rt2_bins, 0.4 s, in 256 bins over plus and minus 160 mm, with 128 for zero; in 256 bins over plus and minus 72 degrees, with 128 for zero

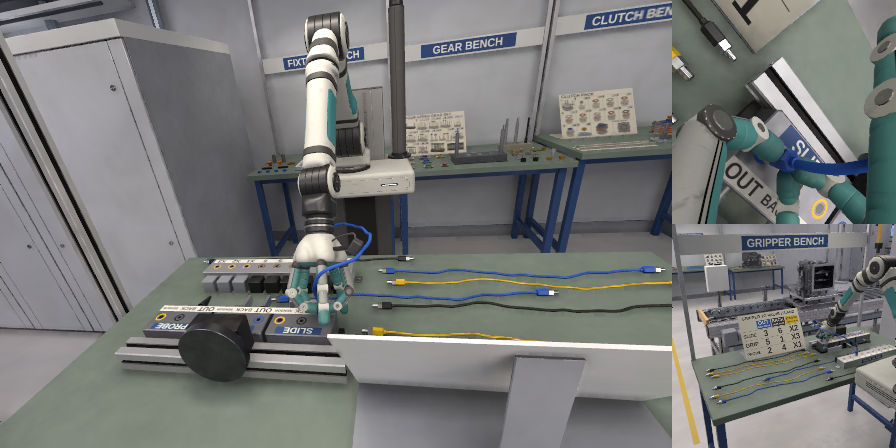R 708 -29 91, 56 -1 -83, -6 -100 -2, 12, tips 0 -14 133, 99 -32 141, 7 12 131, -5 13 132, -89 -29 145. Base. Camera 1152 87 473, -90 -14 -41, -10 99 -11

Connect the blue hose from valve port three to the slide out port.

0 125 128 127 129 139 129 255 128 128 128 128 128 128 128 128 128 128 128 128 128 128 128 128 128 128
